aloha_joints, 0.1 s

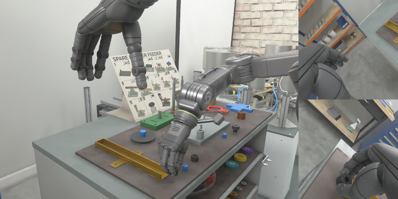R joints 78 -1 -97 94 72 -44 8, 356 223 41, 0 6 -100, -1 100 6, 13, tips 14 27 104, 20 53 105, 5 54 105, -8 34 51, -18 33 46. L joints 59 131 -38 121 120 -65 3, 300 455 324, 0 0 -100, -100 0 0, 81, tips 13 10 103, 18 -89 104, 3 -90 105, -11 -90 102, -24 -88 86. Torso joints 712. Base. Camera 29 688 397, 64 -71 -29, -75 -67 0
[1.037, 2.294, -0.665, 2.120, 2.095, -1.130, 0.048, 1.00, 0.013, 0.010, 0.103, 0.018, -0.089, 0.104, 0.003, -0.090, 0.105, -0.011, -0.090, 0.102, -0.024, -0.088, 0.086, 1.363, -0.012, -1.687, 1.638, 1.262, -0.769, 0.139, 0.17, 0.014, 0.027, 0.104, 0.020, 0.053, 0.105, 0.005, 0.054, 0.105, -0.008, 0.034, 0.051, -0.018, 0.033, 0.046, 0.712, 0.000, 0.000, 0.000]

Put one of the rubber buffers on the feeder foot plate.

[1.035, 2.294, -0.662, 2.122, 2.095, -1.130, 0.051, 1.00, 0.013, 0.010, 0.103, 0.018, -0.089, 0.104, 0.003, -0.090, 0.105, -0.011, -0.090, 0.102, -0.024, -0.088, 0.086, 1.415, 0.135, -1.642, 1.775, 1.309, -0.808, 0.139, 0.00, 0.015, 0.047, 0.097, 0.018, 0.044, 0.102, 0.005, 0.043, 0.100, -0.009, 0.034, 0.051, -0.017, 0.033, 0.045, 0.712, 0.000, 0.000, 0.000]
